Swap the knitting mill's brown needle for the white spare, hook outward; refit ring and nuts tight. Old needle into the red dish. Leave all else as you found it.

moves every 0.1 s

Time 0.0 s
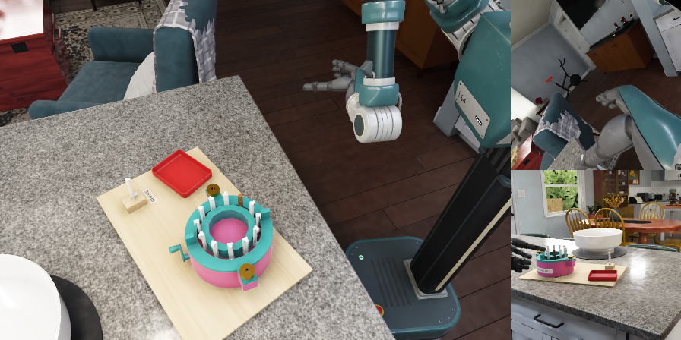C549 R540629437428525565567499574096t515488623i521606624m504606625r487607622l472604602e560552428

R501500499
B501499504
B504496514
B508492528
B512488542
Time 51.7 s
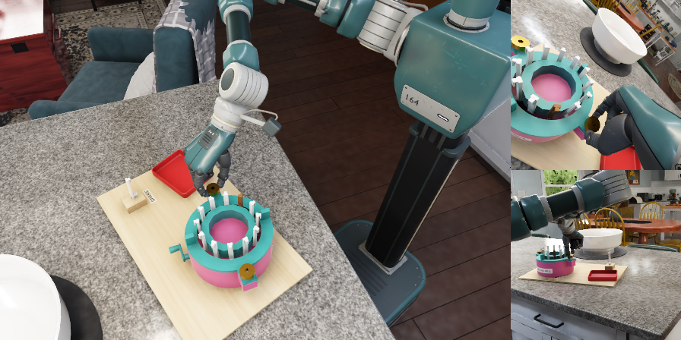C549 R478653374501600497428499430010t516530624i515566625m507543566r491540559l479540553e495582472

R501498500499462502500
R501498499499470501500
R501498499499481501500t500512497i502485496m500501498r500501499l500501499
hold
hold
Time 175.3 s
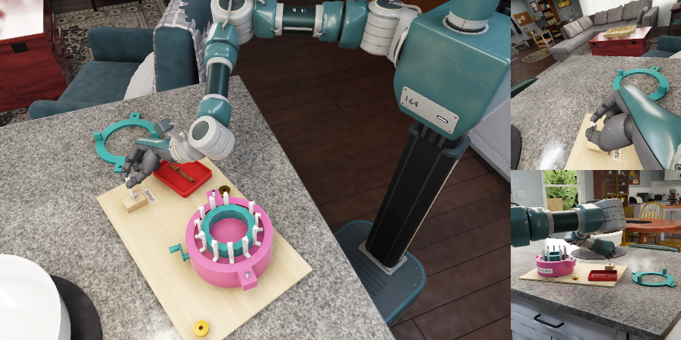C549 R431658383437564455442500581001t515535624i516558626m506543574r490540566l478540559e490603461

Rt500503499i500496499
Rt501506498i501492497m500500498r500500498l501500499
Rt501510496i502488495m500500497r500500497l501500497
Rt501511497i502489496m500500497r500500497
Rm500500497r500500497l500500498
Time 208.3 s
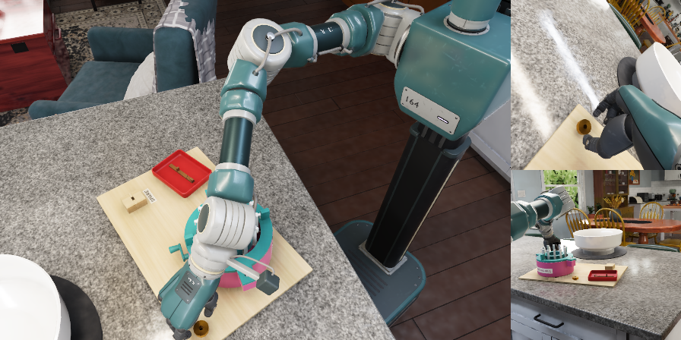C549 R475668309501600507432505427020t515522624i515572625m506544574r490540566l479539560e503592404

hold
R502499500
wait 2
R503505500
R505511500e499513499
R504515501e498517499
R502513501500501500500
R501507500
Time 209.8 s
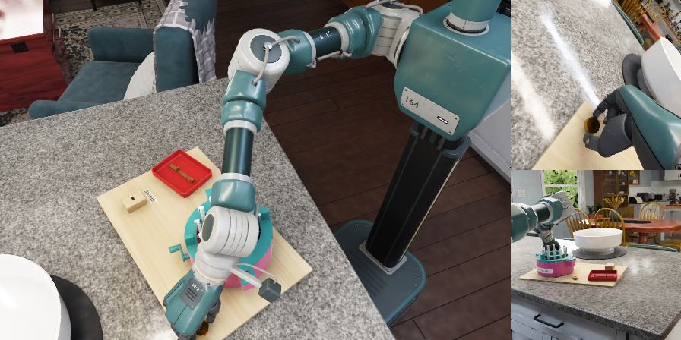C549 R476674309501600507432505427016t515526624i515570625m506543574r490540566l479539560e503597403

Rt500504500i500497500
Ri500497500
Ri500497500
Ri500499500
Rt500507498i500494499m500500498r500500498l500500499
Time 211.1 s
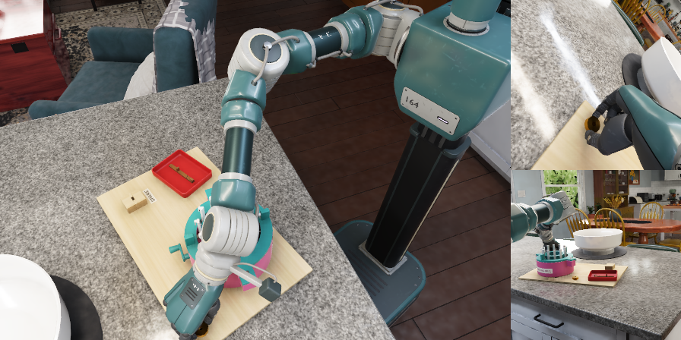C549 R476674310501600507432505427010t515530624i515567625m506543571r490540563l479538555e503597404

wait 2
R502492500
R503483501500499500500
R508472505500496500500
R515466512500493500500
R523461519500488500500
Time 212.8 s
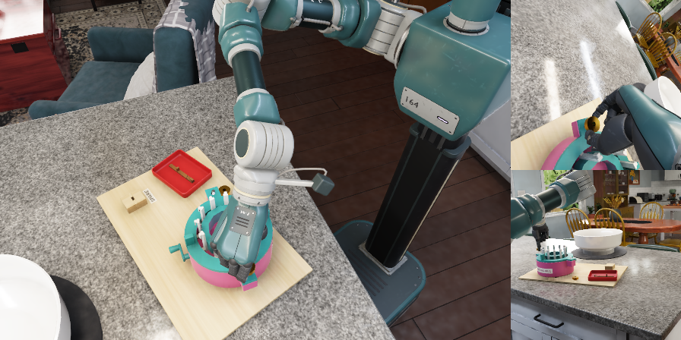C549 R497650327498600506465505407010t515530624i515567625m506543571r490540563l479538555e496579428

hold
R501502500
R500505499
R501506499
R501504500
R502503500
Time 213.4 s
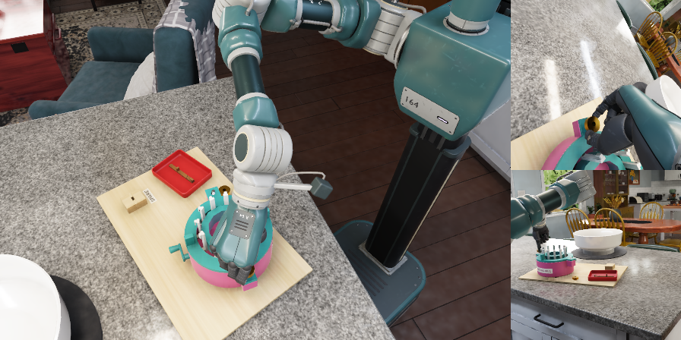C549 R496652327499600506465506407010t515530624i515567625m506543571r490540563l479538555e496580428

R502502500
R502501500
hold
hold
R501500500t500503499i500497499m500500502r500500503l500501504
R500500500500501500500t501508498i501491498m499500500r500501500l500501502
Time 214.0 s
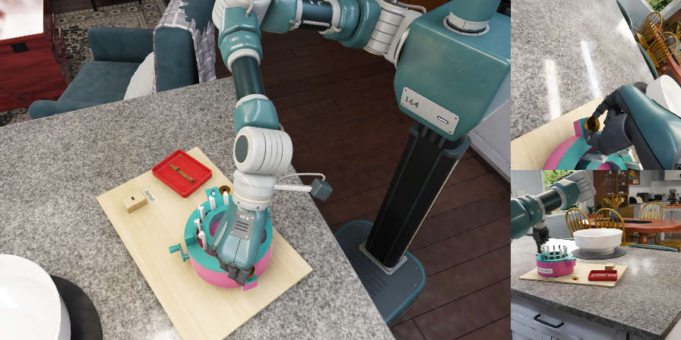C549 R496653327499600506465505407011t515530624i515567625m506543572r490540564l478538557e495580428

R500500500500504500500t501514496i502487496m500500497r500500497l501501499
R501500500500508501500i502487497r500500497
R502500500500520501500m500500497r500500497l501501498
R502501500500534502500m500500497r500500497l501501498
R502501500500545503500m500500497l500501498
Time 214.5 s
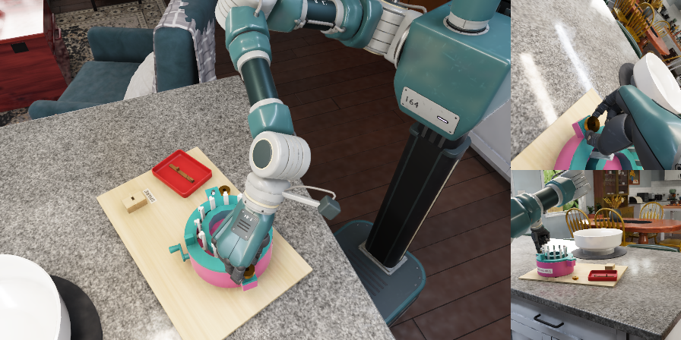C549 R496653327499600506434504425010t515530624i516566625m506544567r490541560l479540554e498577423

R502500500500551503500m500500497r500501497l500500498
R502500500499554503500
R502500500499555504500t502513497m500501498r500501498l500501498
R501500500499555504500
R501500500500552504500t503512497i501489497m500501498r500501499
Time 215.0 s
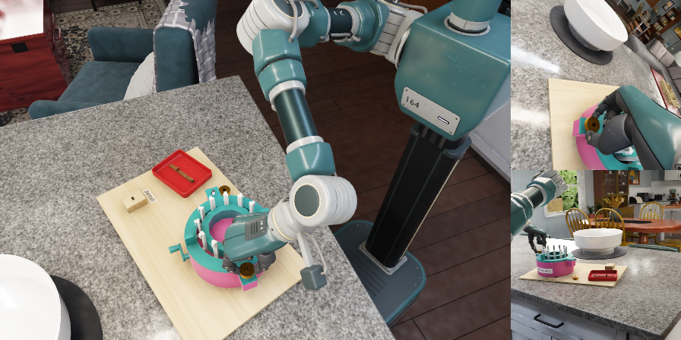C549 R497653327499600506401498511010t514530624i516566625m506545564r490542557l478541551e509577403

R502500500500542503500t503510497i501491497l500501499
R502500500500529502500t503509498i500493498r499501499e511519480
R501500501500515501500t503507498i500493498
Rt503510497i501489497
Rt502512497i501488497
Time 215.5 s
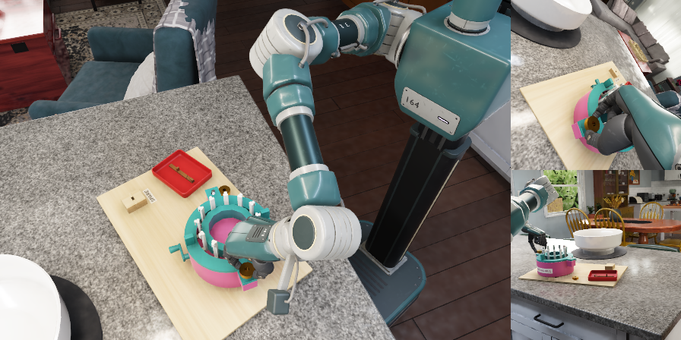C549 R497653327499600507411496545010t516530624i515567625m506545563r490543556l478542551e514583393

Rt502513497i502487497
Rt501510498i501490498
R501500501500499500500t500503499i500497499
R501500501500497500500t500499500i500501500
R501500501500494500500t500499500i500501500
R501500501500489500500t500498500i500502500
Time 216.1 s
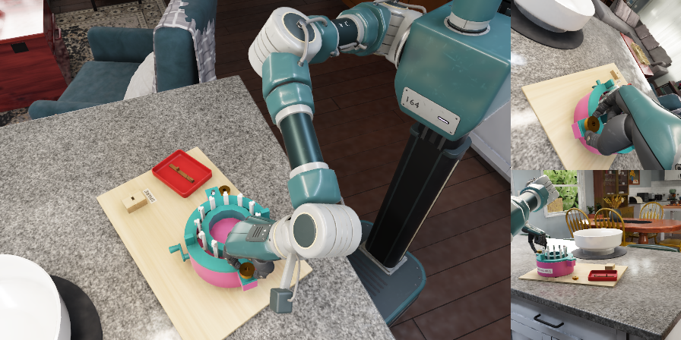C549 R497653327499600507409496541013t516529624i515568625m506545563r490543556l478542551e514583394

R501500501500478499500t500498500i500502500
R501500501500466498500i500502500
R501499501501456497500i500500499
R501499501501450497500i500499500
R501499500501448497500t500498500m500499503r500499502l500499501
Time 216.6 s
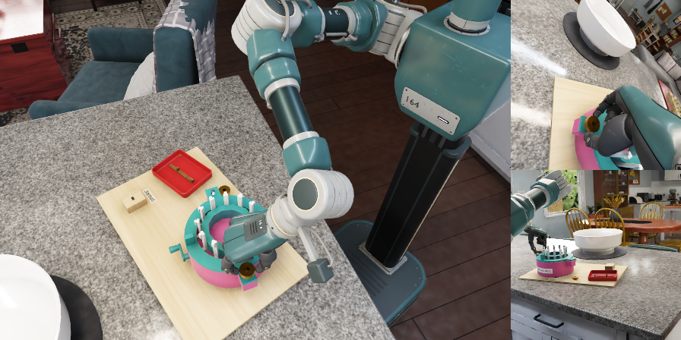C549 R497653327499600507402500480015t516527624i515569625m506545563r490543556l478542551e505578408

R501499500500447497500t500497500i500501500m500499507r501497503l501497503
R501500500500447497500t500497500i500501500m500498507r500498506l500499504
R500500500500449497500i500501500m500500506r500499504l501499503
R500499499500460497500m500500502r500499503
R500499499500472498500t500499500m500500502r500500502l500500502
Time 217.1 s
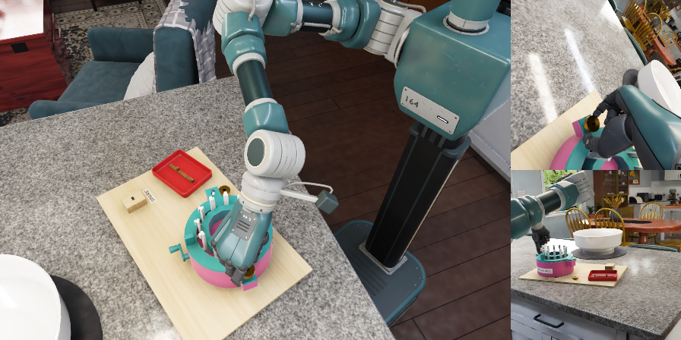C549 R496653327498600507453505412018t515524624i515570625m506543571r490540562l479539555e495582426

R502499499500485499500m500500502r500500502l500500502
Rm500500502r500500502
Rm500501502r500500502l500500502
Rr500500502
Rl501500502
Rl501500501
R501501500
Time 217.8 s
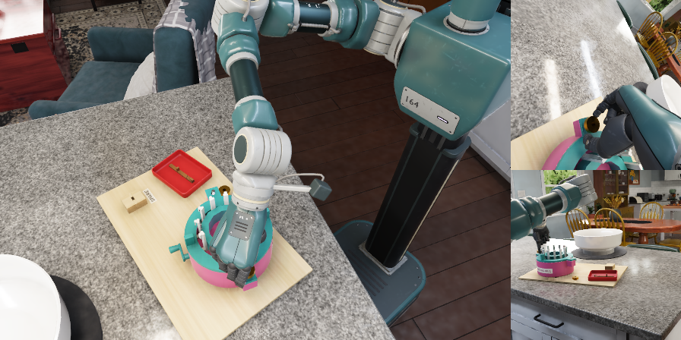C549 R496653327499600506465505407019t515523624i515571625m506544574r490540566l479539559e494584428

Rl500500501
hold
hold
Rt500504500i500496500
R502500500500501500500
R502500500500504500500t500504500i500496500
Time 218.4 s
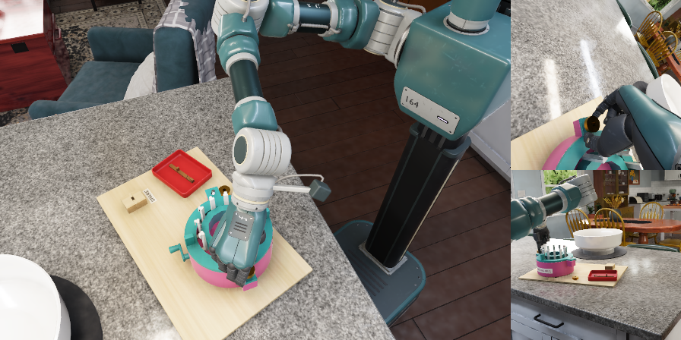C549 R496654327499600506464505407014t515526624i515568625m506544574r490540566l479539560e494584428

R502500499500508501500
R502499500500520502500t500505499i501493499m500500498r500501498l500500498
R503499500500533502500t501510498i502489497m500500497r500500497e510487480
R503499500499545503500t501512497i501487496m500500497r500500497l501500497
R503499500499551503500t501512497i501486496m500500497r500500497
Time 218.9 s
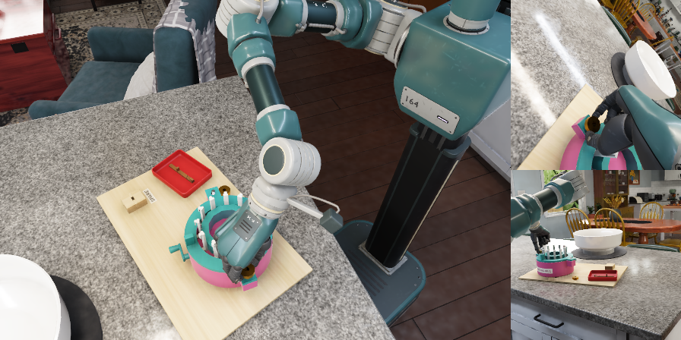C549 R496654327499600506422503438010t514529624i515565625m507544571r490540563l479540557e498579420

R502499500499554503500t502512497m500500497r500500497l501501498
R502499500499555503500m500500497r500500497l501500498
R502499500500555504500t503511497i502488496m500500497r500500497l500500498
R502499500500553504500t503510497i502489497m500500497l500500498
R502499500500542503500t502508498i501491498m500500497r500501498l500500498
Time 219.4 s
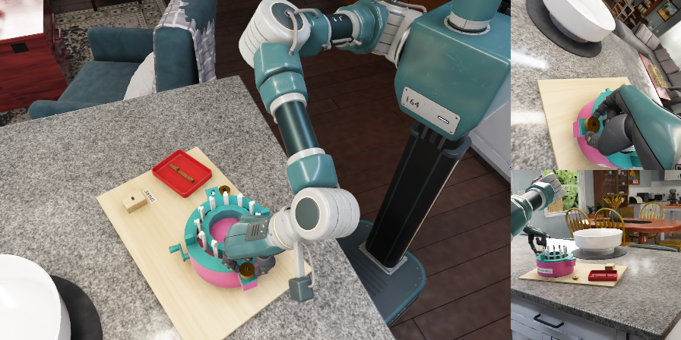C549 R497654327498600506404497527010t515529624i516565625m507544566r490540559l479540554e510581399

R502499500500529502500m500500497r500501498l500501498
R502499500500516501500i501490497m500501498l500501498
Rt502507499i501491498m500501498r500501499
Rt502506499i501492498l500501499
Rt502505499i501493498r499502499
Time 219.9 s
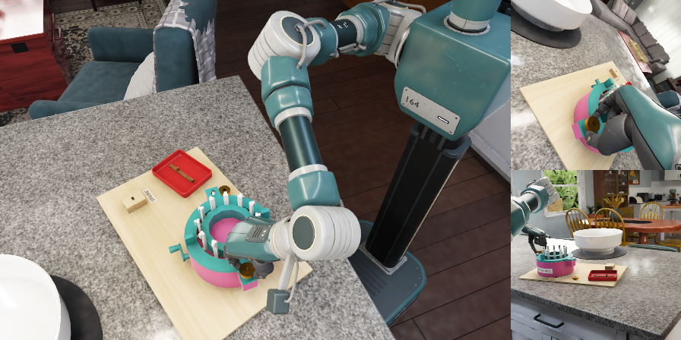C549 R497653327499600507411496545011t515529624i515566626m507545563r490541557l478541551e514584393

Rt502503499i501494498m500500501r499501500
Rt502502500i501496499m500499503r500500501l501499501
R501499500500499500500t501501500i500498500m500500501l500500501
R501499500500498500500t500501500i500499500m500500499r500500499l500501500
R502499500500496500500t500499500i500501500r500500499l500501499
R502499500500493500500i500501500
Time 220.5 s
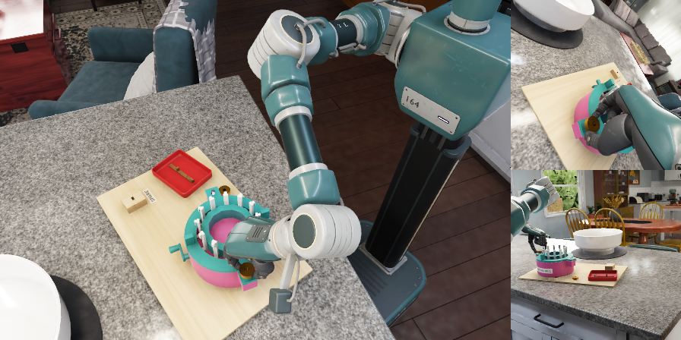C549 R497653327499600507410496542013t515528624i515568626m507545563r490542557l478542551e513584394

R501499500500484499500t500497500i500502500
R500500501500472499500t500497500i500502500
R501500501501461498500t500497500i500502500
R501500502501453497500t500498500m500500502r500499502l500499502
R501499501501448497500t500498500m500500506l500499503
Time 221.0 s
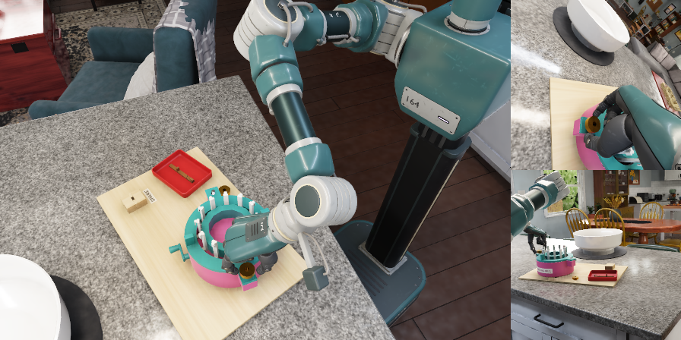C549 R497653327499600507401499490018t515525624i515571626m507545563r490541557l478542552e506579405

R501500501501447497500r500499506l501498505
R501500500501447497500m500500506r500499504l500499502
R500500500501447496500m499499505l501498503
R500499500500454497500r500500502l501499503
R500499499499466498500m500500502r500500502l501499504
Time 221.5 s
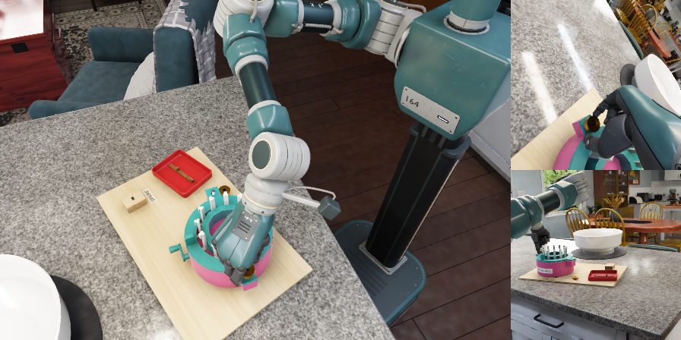C549 R496653327498600507448505415019t515523624i515571626m506543572r490540563l479539557e496582425

R501500499499479499500m500500502r500500502l500500502
Rr500500502
hold
R501499500500500500500
Rr500500501
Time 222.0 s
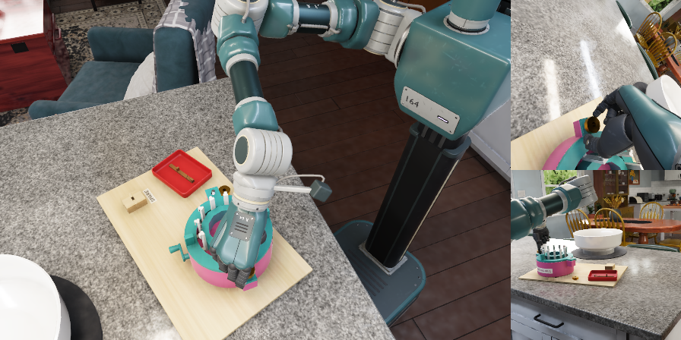C549 R496654327498600506465505407019t515523624i515571626m506543574r490540565l479539559e494584428

hold
Rt500504500i500494499
R502500500501501500500
R502500500501503500500t500504500
R502500500500505500500i500497500
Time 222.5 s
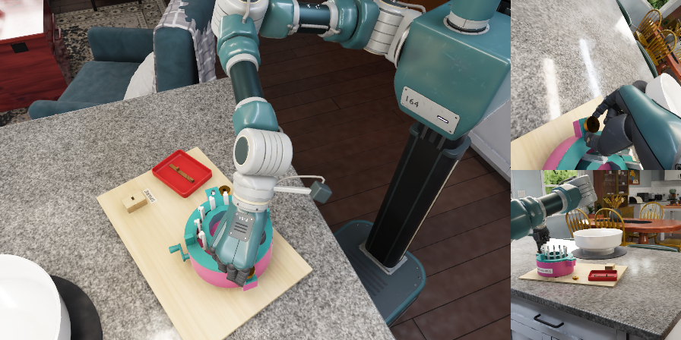C549 R496654327499600507462506408013t515527624i515567625m506543574r490540566l479539559e494584428

R502500500499513501500t501506498i501492498m500500498r500501498l500501498
R502500500499526502500t502512497i502487496m500500497r500500497l501500497
R503500500500540502500i502487496m500500497l501501497
R503499500500549503500t501512497i501487496m500500497r500500497l501501498
R503499500499553503500t502511497m500500497r500500497l500500498e521492458
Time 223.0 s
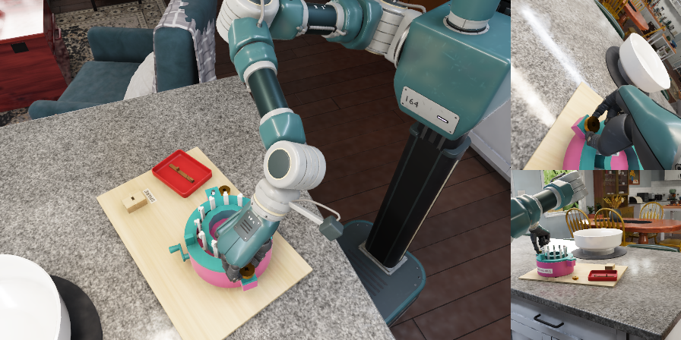C549 R496654327499600507416503446010t514529624i515565625m506543570r491540562l479540556e498581419

R503499500499554504500m500500497r500500497l500500498
R503499500499555504500m500500497r500500497l500500498
R502499499499555503500
R502499499500548503500m500500497r499501497l500501498
R502499500500536502500
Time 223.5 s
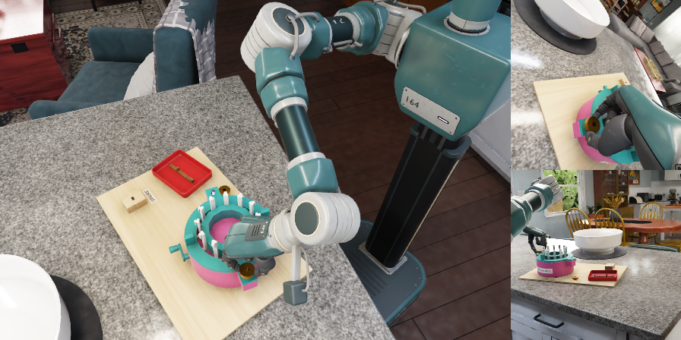C549 R497654327498600506405496532010t514529623i515565625m506543565r490541558l479541552e510583398

R502499500500522502500
R502499500500510501500m500501498r500501499l500501499
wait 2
Rm500501499r500502499
hold
R502498500
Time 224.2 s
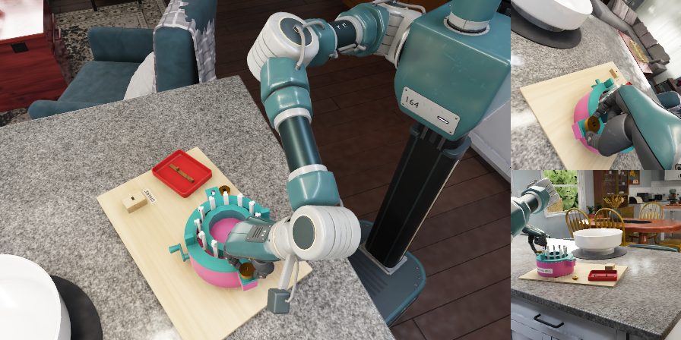C549 R497654327498600506411496545011t514529623i515565625m506545562r490543556l478542551e513585394

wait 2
R502498499500499500500t502508498i501490497
R502498499500497500500t501503499i501497499
R502498500500494500500t500499500i500501500
R501498500500489500500t500498500
R501499500501478499500t500498500i500501500
